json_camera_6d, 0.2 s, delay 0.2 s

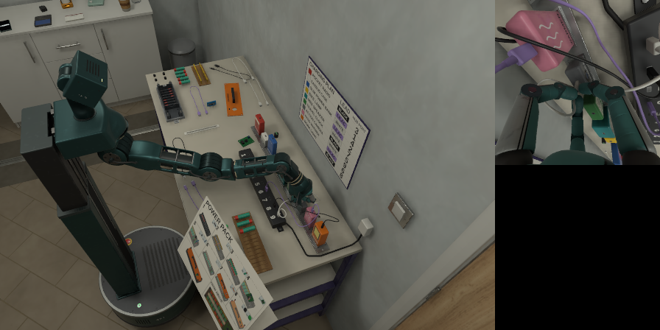R 225 138 1473, 18 49 85, -81 -42 42, 3, tips 0 -9 137, 10 6 150, -8 4 137. Base. Camera 1298, 1 -64 -77
{"arm": {"position": [0.225, 0.138, 1.473], "rotation": [-0.563, 0.763, -0.318, -0.805, -0.421, 0.417], "gripper": 0.003, "thumb": [0.000, -0.009, 0.137], "index": [0.010, 0.006, 0.150], "middle": [-0.008, 0.004, 0.137]}, "base": [0.000, 0.000, 0.000]}

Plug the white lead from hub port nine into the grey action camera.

{"arm": {"position": [0.223, 0.137, 1.472], "rotation": [-0.563, 0.763, -0.318, -0.805, -0.420, 0.418], "gripper": 0.021, "thumb": [0.000, -0.019, 0.137], "index": [0.015, 0.009, 0.136], "middle": [-0.015, 0.009, 0.136]}, "base": [0.000, 0.000, 0.000]}
